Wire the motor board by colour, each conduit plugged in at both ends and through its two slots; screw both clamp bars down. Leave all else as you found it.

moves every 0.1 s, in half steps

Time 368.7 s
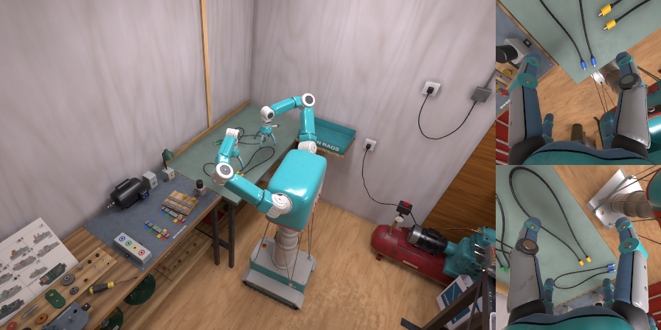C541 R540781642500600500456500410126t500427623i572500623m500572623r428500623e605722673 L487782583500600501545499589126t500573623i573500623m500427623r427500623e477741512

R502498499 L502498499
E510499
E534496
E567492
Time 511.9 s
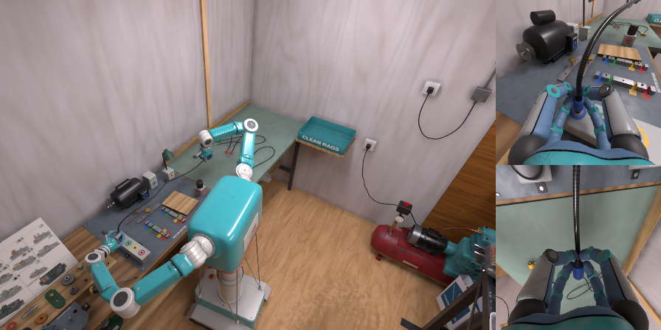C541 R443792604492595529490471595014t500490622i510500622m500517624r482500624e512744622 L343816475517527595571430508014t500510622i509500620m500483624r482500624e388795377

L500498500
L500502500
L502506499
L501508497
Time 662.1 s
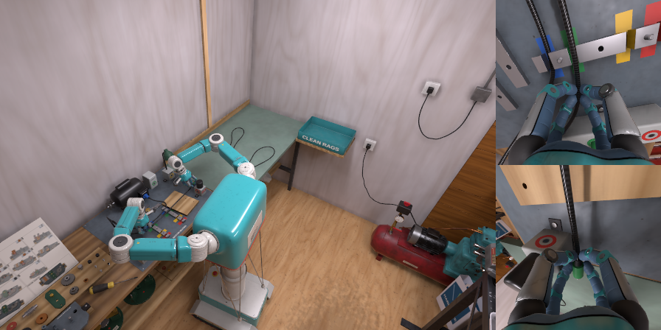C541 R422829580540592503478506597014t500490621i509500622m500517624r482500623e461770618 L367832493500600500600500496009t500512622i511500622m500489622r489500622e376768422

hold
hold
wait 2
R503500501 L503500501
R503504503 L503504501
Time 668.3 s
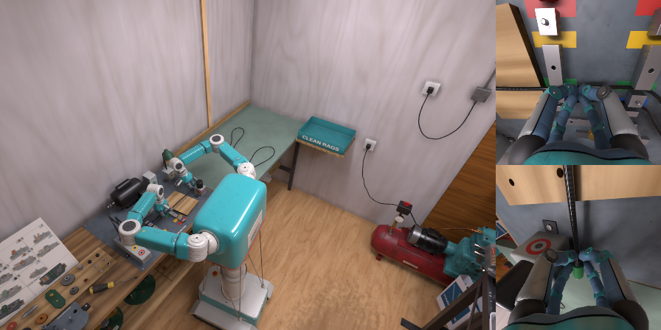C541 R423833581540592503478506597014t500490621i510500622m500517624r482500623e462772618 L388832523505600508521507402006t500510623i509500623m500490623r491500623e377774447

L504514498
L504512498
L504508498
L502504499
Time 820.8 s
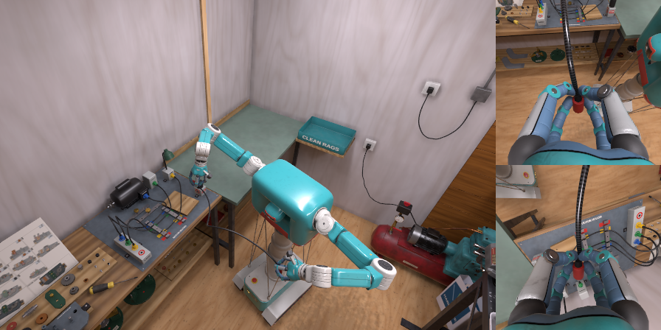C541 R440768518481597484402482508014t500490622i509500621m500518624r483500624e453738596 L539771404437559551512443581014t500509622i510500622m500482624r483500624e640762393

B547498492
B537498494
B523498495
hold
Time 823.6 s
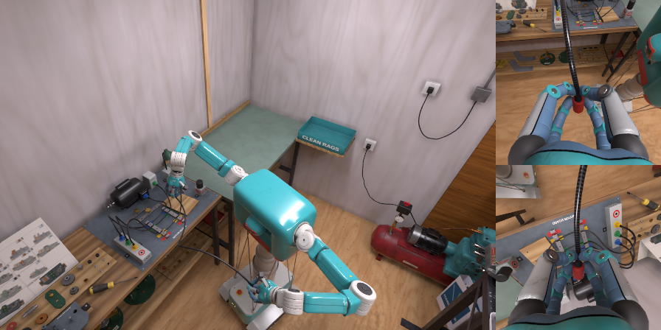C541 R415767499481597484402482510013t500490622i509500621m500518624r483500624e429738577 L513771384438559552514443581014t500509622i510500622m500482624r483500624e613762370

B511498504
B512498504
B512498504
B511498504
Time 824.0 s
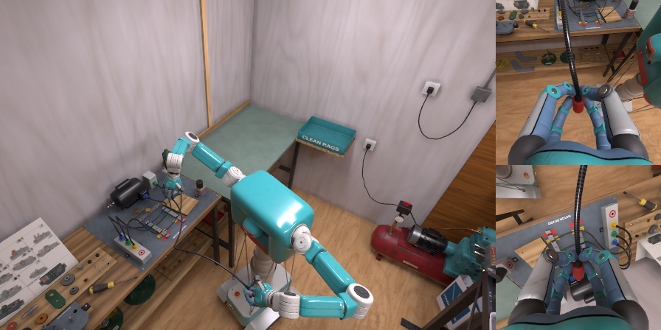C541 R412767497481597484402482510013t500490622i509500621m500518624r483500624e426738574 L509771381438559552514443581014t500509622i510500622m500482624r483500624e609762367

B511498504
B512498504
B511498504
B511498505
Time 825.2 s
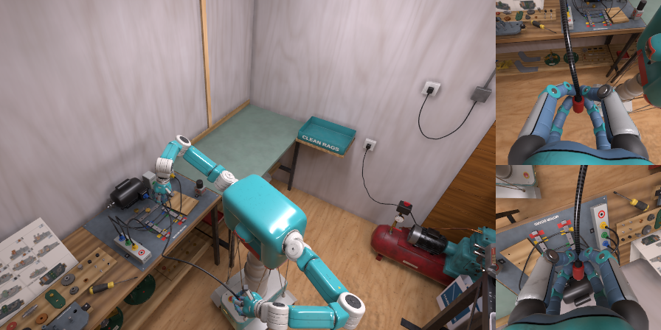C541 R402767488481597484402482510013t500490622i509500621m500518624r483500624e415738565 L499771372438559552513443581014t500509622i510500621m500482624r483500624e599762358

B508498505
B508498504
B507498504
B506498504
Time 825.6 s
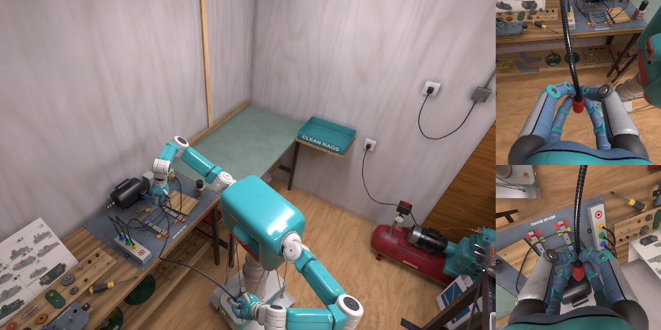C541 R399767485481597484402482509013t500490622i509500621m500518624r483500624e413738563 L497771370438559552513443581014t500509622i510500621m500482624r483500624e597762357

B506498504
B505498503
B505498503
B505498503
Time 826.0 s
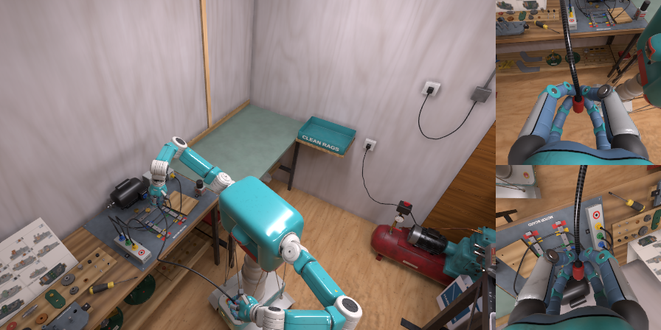C541 R397767484481597484402482509013t500490622i509500621m500518624r483500624e411738561 L495771369438559552513443581014t500509622i510500621m500482624r483500624e596762355

B504498503
hold
B502499502
hold
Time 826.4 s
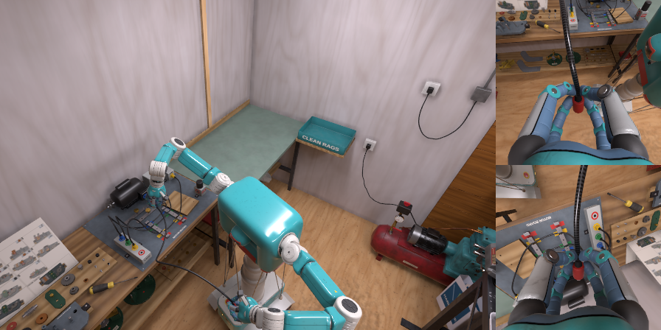C541 R396767483481597484402482509013t500490622i509500621m500518624r483500624e410738560 L495771368438559551513443581014t500509622i510500621m500482624r483500624e596762355

hold
B505499500
B516499500
B530499500
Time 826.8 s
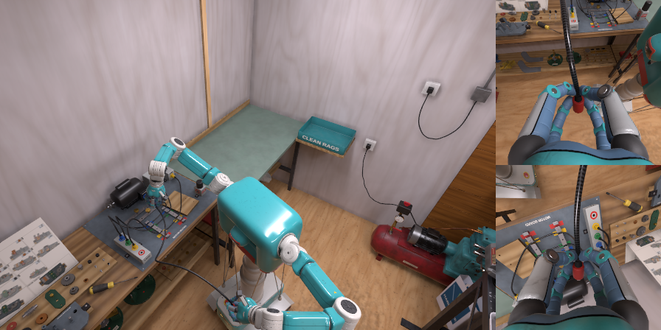C541 R396767482481597484402482509013t500490622i509500621m500518624r483500624e408738559 L494771367438559551513443581014t500509622i510500621m500482624r483500624e592762352

B542500506
B550500508
R500498497 B553501509
B549501509
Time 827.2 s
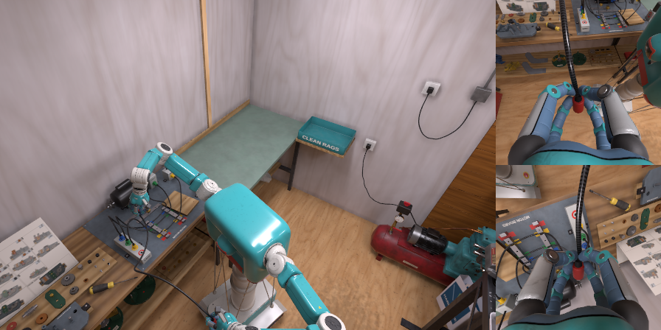C541 R380767470481597484402482510013t500490622i509500621m500518624r483500624e392738546 L477771354438559552514443581014t500509622i510500621m500482624r483500624e575762339

B541501509
B528501509
B513501509
hold
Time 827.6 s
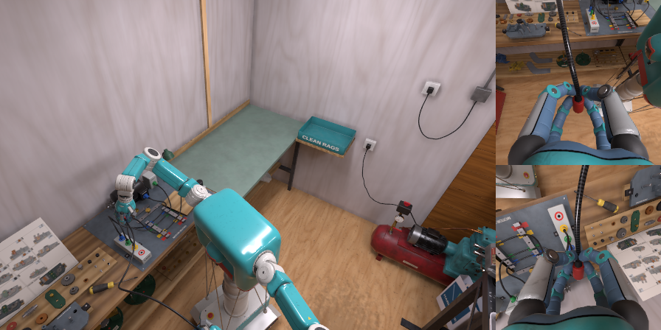C541 R367768458481597484402483508013t500490622i509500621m500518624r483500624e381738536 L467772344438559551512443581014t500509622i510500621m500482624r483500624e568762332

hold
hold
hold
hold
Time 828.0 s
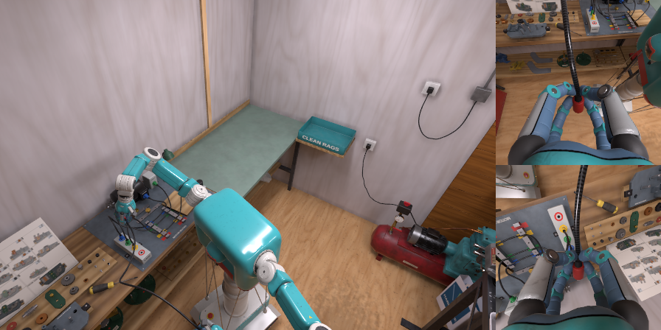C541 R368767458481597484402482508013t500490622i509500621m500518624r483500624e381738536 L467771344437559551512443581014t500509622i510500621m500482624r483500624e568762332

hold
hold
hold
B500500500
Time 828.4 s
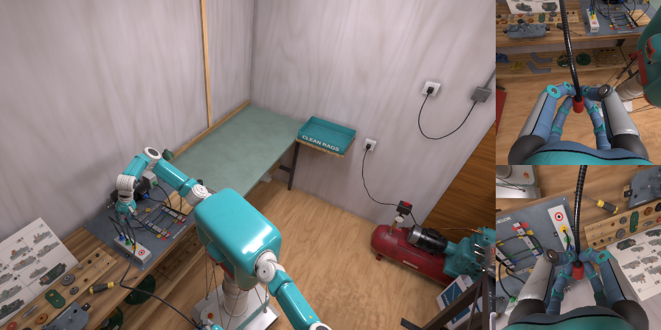C541 R368767458481597484402482508013t500490622i509500621m500518624r483500624e381738536 L467771344437559551512443581014t500509622i510500621m500482624r483500624e568762332

hold
hold
B500500496
B500500489
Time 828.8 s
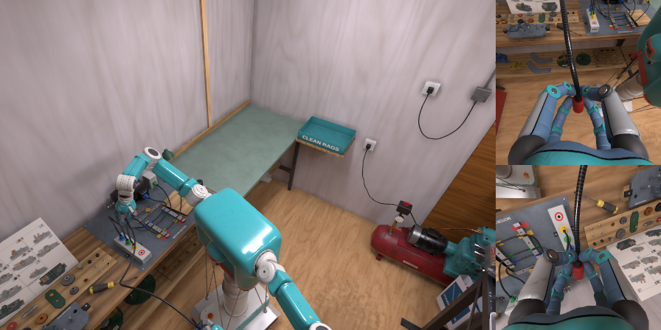C541 R368767459481597484402482508013t500490622i509500621m500518624r483500624e381738536 L467771344437559551512443581014t500509622i510500621m500482624r483500624e568762332

B500500479
B500500469
R502496504 L500496503 B500499462
R500498503 B500497456
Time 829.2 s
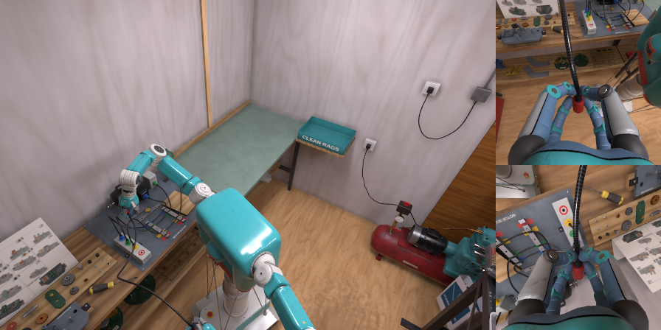C541 R369767466480597485403482514013t500490622i509500621m500518624r483500624e388738544 L461771346441559555517443580014t500509622i510500621m500482624r483500624e558762327

B500497450
B500495445
B500494440
R499498502 L499498502 B500492435
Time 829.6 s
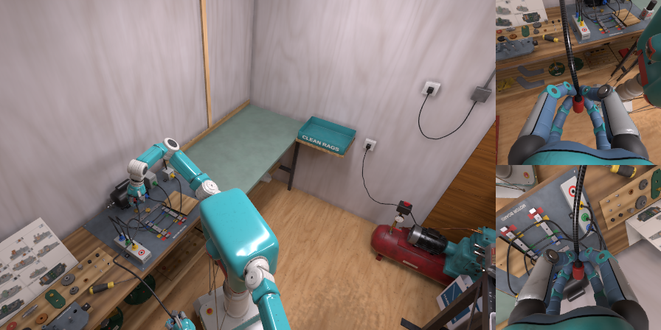C541 R372767487478597489407482531013t500490622i509500621m500518624r483500624e403738560 L442771353451559564531443576014t500509622i510500621m500482624r483500624e536762317

B499490429
B500488425
R502496501 B501486421
R499498502 L497498501 B501484420
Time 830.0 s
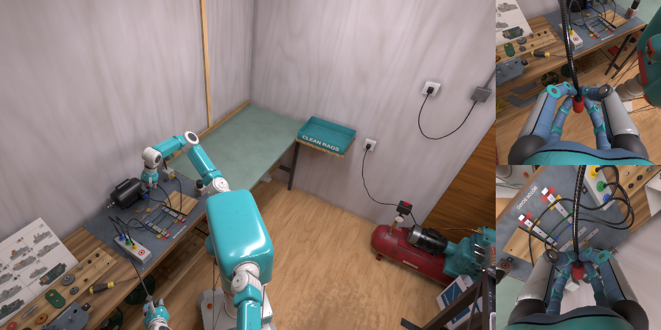C541 R382767513476597494416482551013t500491622i509500621m500518624r483500624e428738577 L420771367467559574547443567014t500509622i510500621m500482624r483500624e504762311

B501483421
B502480421
B502477425
B501475431
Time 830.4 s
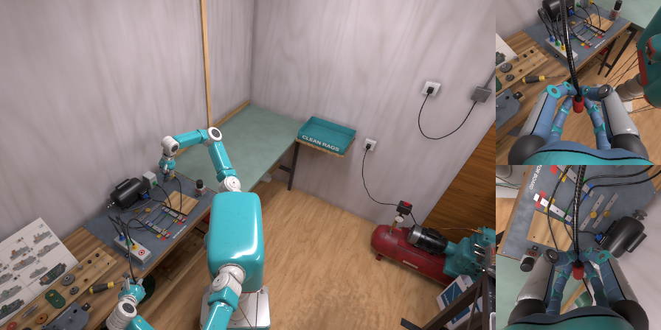C541 R399767539475597500432482571013t500491622i509500621m500518624r483500624e460738588 L398771388487559580563443553014t500509622i510500621m500482624r483500624e465763312

B500473431
B500471431
B500469432
B500467437
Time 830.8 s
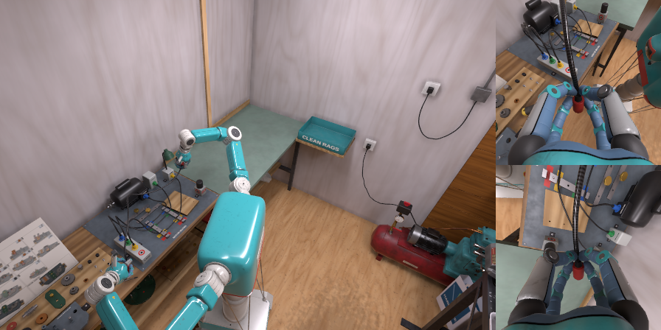C541 R419767558476597506450482585013t500491622i509500621m500518624r483500624e489738592 L383771410505559581573443537014t500509622i510500621m500482624r483500624e431763321

B499464446
B499461456
B498459460
R499498503 L501498502 B498458466
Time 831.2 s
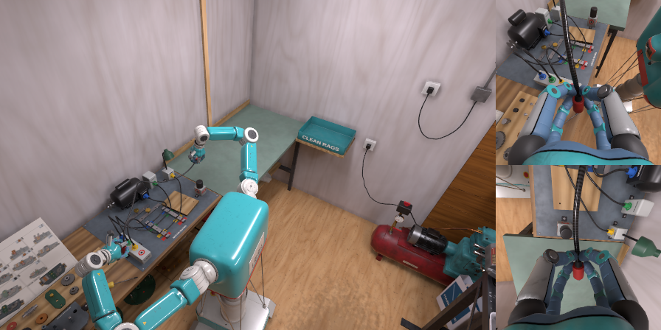C541 R436767569477597510466482592013t500491622i509500621m500518624r483500624e512738590 L374771431520559578579443523014t500509622i510500621m500482624r483500624e405763334

B497456471
B497455478
B496454483
R502496499 B496453489
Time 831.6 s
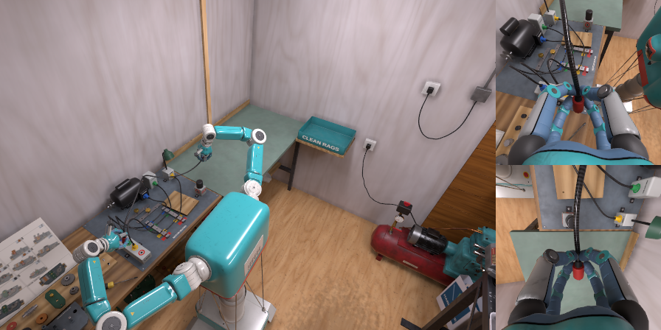C541 R444767573478597512474482595013t500491622i509500621m500518624r483500624e522738587 L371771441526559576580443516014t500509622i510500621m500482624r483500624e394763342

L503496496 B495452492
hold
hold
hold
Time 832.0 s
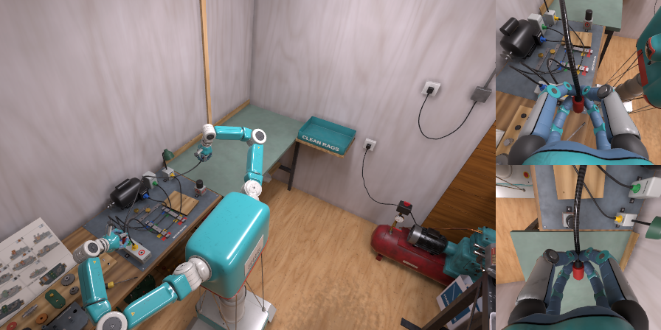C541 R445767573478597512474482595013t500491622i509500621m500518624r483500624e522738587 L372771440526559576580443516014t500509622i510500621m500482624r483500624e394762342

hold
hold
hold
hold
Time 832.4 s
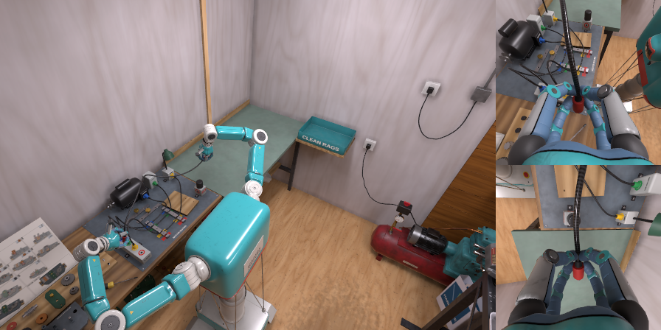C541 R446767573478597512475482595013t500491622i509500621m500518624r483500624e524738586 L371771442527559576581443515014t500509622i510500621m500482624r483500624e393762343

hold
hold
hold
B500500500
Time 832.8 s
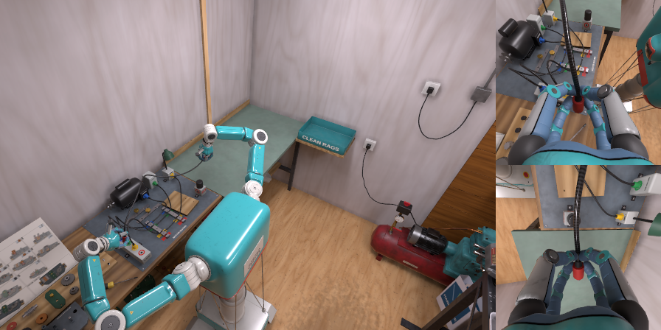C541 R446767573478597512475482595013t500491622i509500621m500518624r483500624e524738586 L371771442527559576581443515014t500509622i510500621m500482624r483500624e393762343

R509510508502502499500 L506512510508496498500
R521534525507504496500 L509540532520490495500
R543548535510506494500 L516558548531488494500
R550552538510508494500 L521560548534486492500
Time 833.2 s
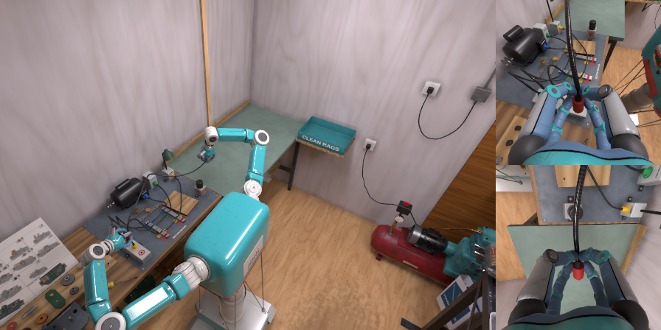C541 R451774578481597517477479595013t500491622i509500621m500518624r483500624e528741587 L372779449525547585578438512014t500509622i510500621m500482624r483500624e394765341

R538552538510506494500 L514566536533486490500
R531554538509506492500 L505576520532486491500
R533552537509506492500 L504578507527488494500
R537550536510506494500 L504576500517494497500e508570491
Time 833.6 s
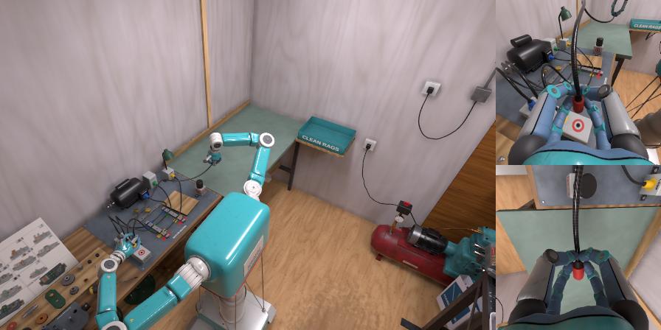C541 R459786587488596525481473594013t500491622i509500621m500518624r483500624e536746587 L374795454518525595573431504014t500509622i510500621m500482624r483500624e395779338

R530538529509504495500 L502558499508498498500e503548498
R515518514 L500530500
hold
R502498499500502500500
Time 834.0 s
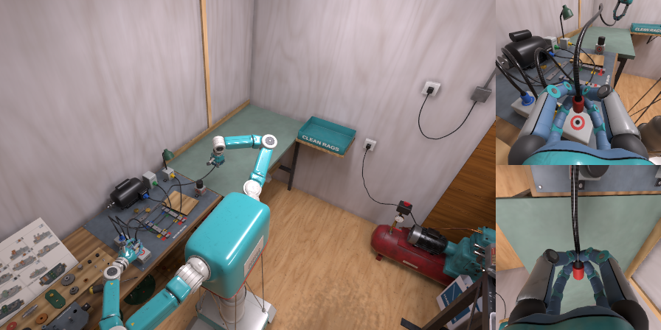C541 R463792591490595529482470594013t500491622i509500621m500518624r483500624e539748587 L374803454517522596572431503014t500509622i510500621m500482624r483500624e396785337

hold
hold
hold
hold
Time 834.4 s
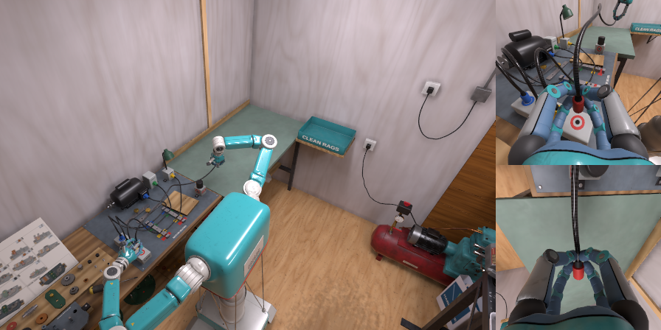C541 R463792591491595529482470594013t500491622i509500621m500518624r483500624e539748587 L374803454518522596572431503014t500509622i510500621m500482624r483500624e396785337

hold
L501520502503500501500
L499540503
L498544501502498499500
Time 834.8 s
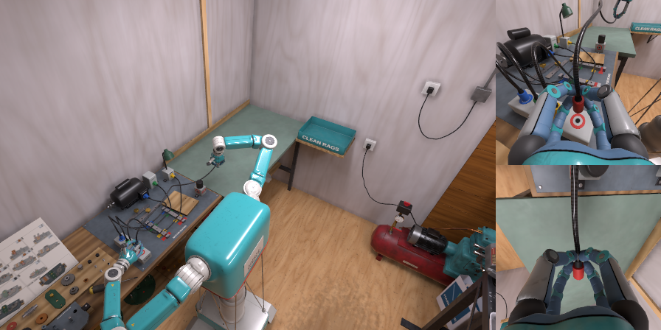C541 R463792591490595529482470594013t500491622i509500621m500518624r483500624e539748587 L374808455518521596572431502014t500509622i510500621m500482624r483500624e396789338

L498536501
L501528502
L502520499
L502512499
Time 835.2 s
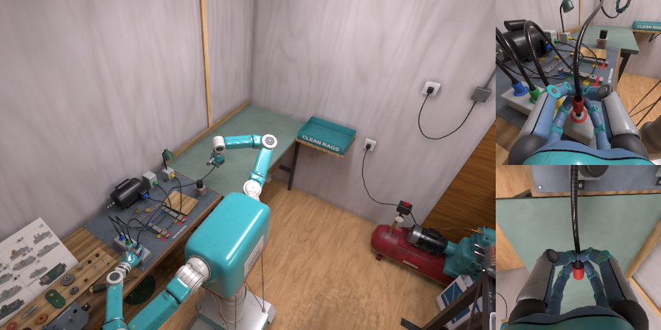C541 R463792591490595529482470594013t500491622i509500621m500518624r483500624e539748587 L374815455517521596572431502014t500509622i510500621m500482624r483500624e396794339

L502504499
hold
hold
L500498500
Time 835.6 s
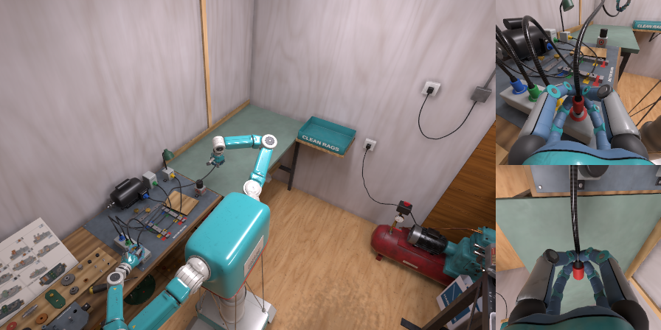C541 R463792591490595529482470594013t500491622i509500621m500518624r483500624e539748587 L374816455517521596572431502014t500509622i510500621m500482624r483500624e396795339

L500502500
L502506499
L502508499
L500508500
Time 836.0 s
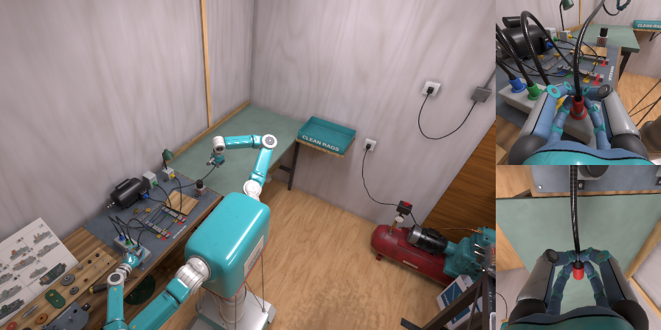C541 R463792591490595529482470594013t500491622i509500621m500518624r483500624e539748587 L374817455517521596572431502014t500509622i510500621m500482624r483500624e396796339

L500508500
L501510497
L501512497
L499514498
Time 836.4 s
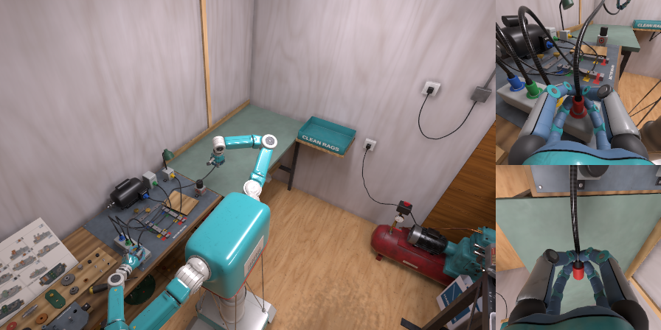C541 R463792591490595529482470594013t500490622i509500621m500518624r483500624e539748587 L374819455517520596572431502014t500509622i510500621m500482624r483500624e397798339

L499518498
L500518500
hold
L499512498
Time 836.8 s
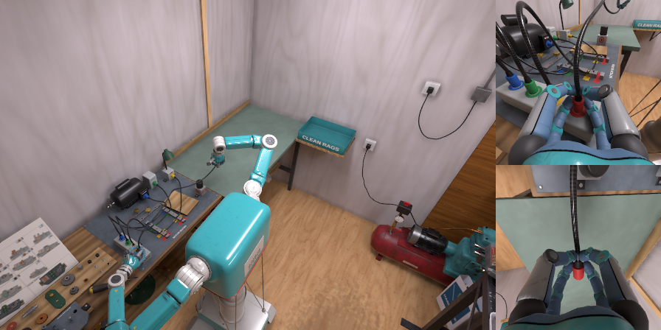C541 R463792591490595529483470594013t500490622i509500621m500518624r483500624e539748587 L374820455517520597572431502014t500509622i510500621m500482624r483500624e397799339

hold
hold
hold
L499510498
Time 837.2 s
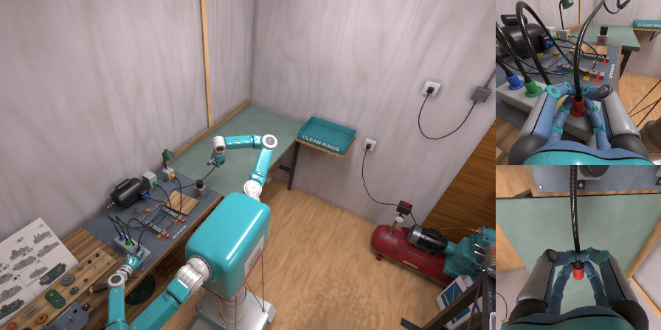C541 R463792591490595529483470594013t500490622i509500621m500518624r483500624e539748587 L374820455517520597572431502014t500509622i510500621m500482624r483500624e397799339

L499508498i471500477m500536474
Lt500486490i479500485m500528482r529500481
Lt500502498i498500497m500510494r510500493
Lt500513501i512500501m500496499r496500498
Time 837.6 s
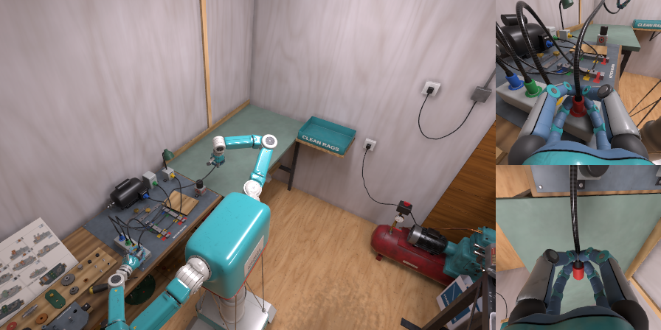C541 R463792591490595529482470594013t500490622i509500621m500518624r483500624e539748587 L374820455517520596572431502014t500510622i510500621m500482624r482500624e397799339

L499506498t500515502i515500502m500494500r494500499
Lt500515502i515500502m500493500r493500500
Lt500506501i508500501r495500500
L502500499t500501500i502500501r496500500
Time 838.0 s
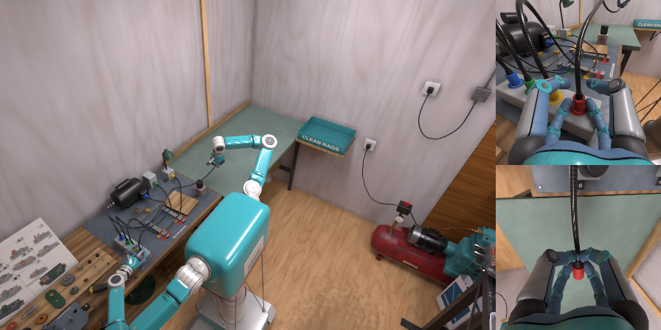C541 R463792591490595529482470594013t500490622i509500621m500518624r483500624e539748587 L374821455517520596572431502035t500526623i525500623m500477623r477500623e397799339

Li499500500
Lm500496501
Lt500499500
hold
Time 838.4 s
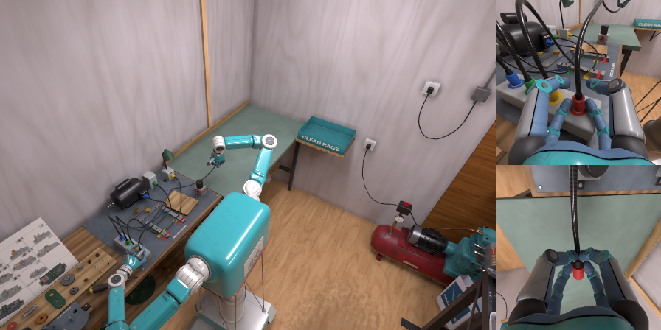C541 R463792591490595529482470594013t500490622i509500621m500518624r483500624e539748587 L374821455517521596572431502034t500524623i524500623m500477623r477500623e397799339

hold
hold
R503488505 L498492480m500496501r496500501
R508478509 L494482462
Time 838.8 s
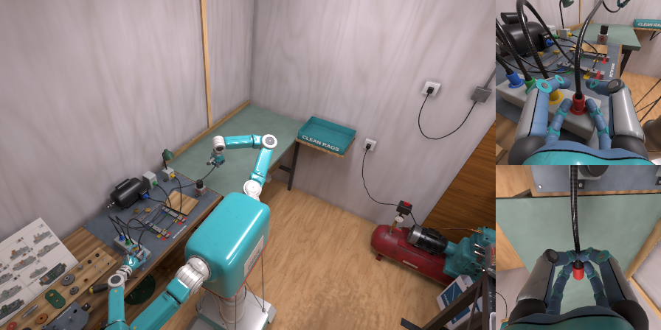C541 R463791591491595529482470594013t500490622i509500621m500518624r483500624e539748587 L374820453517521596572431502035t500524623i524500623m500475623r475500623e398798338

R510474510 L494466457m500499501r499500501
R510476510 L495448464498500501500m500502500r502500500e515450478
R510476513 L496418477487504505500r503500500e501404486
R510476513 L498390489475506512500e495366499
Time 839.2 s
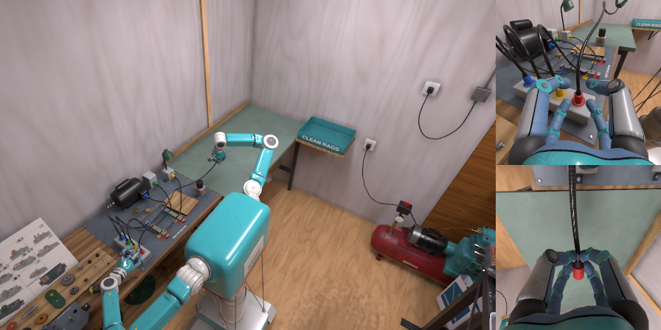C541 R465786594490595529482470594013t500491622i509500621m500518624r483500624e541747586 L372809446517525595573432505036t500524623i524500623m500475624r475500623e400785334

R509480511 L508388502470508515500e494376510
R508480509 L516398512469508513500e490418519
R505480509 L523408524467508514500e471466530
R505482509 L536418539467510514500e443510549
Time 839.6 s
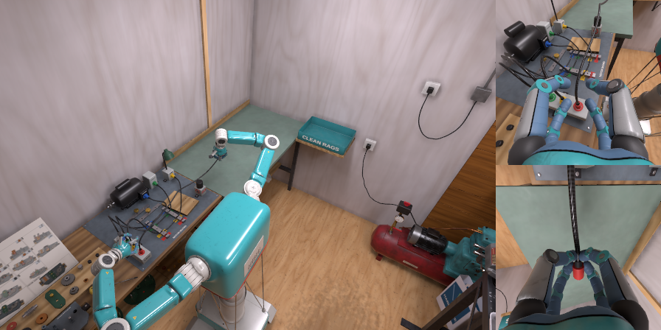C541 R466782596490595529482470594013t500491622i509500621m500518624r483500624e542747586 L376787448519549585581443515035t500524623i524500623m500475623r476500623e397766338

R505482509 L543422554467510514500e414532579
R507484508 L544432565466510513500e399522618
R507486508 L547442574464510514500e401502649
R507488508 L553462587462512515500
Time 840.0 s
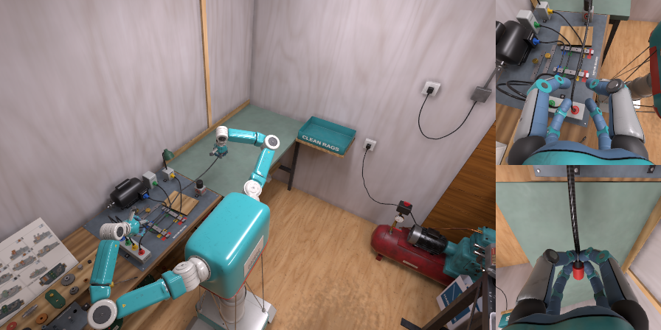C541 R467779598491595529482470594013t500490622i509500621m500518624r483500624e542747586 L385773461519572567588457521035t500524623i524500623m500476623r476500623e377770362

R506488506 L555480600461514513500
R505490504 L556494606460516511500
R504490502 L557504611462516510500e496442670
R504492502 L557508611467516510500e518446660
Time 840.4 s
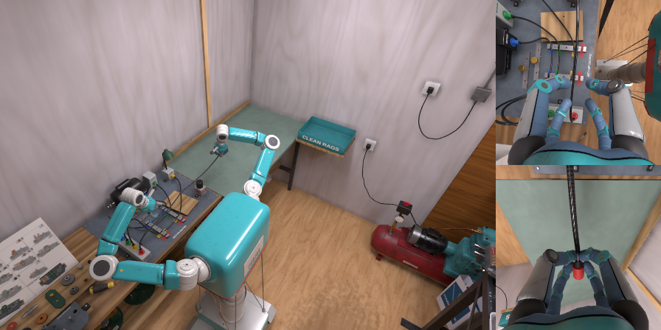C541 R468777599491595529482470594013t500490622i509500621m500518624r483500624e543747586 L397773483518590540593471522035t500524623i524500623m500476623r476500623e370758400

L557508611473514509500
L556510609482508505500
L557512608490504503500
L558516605
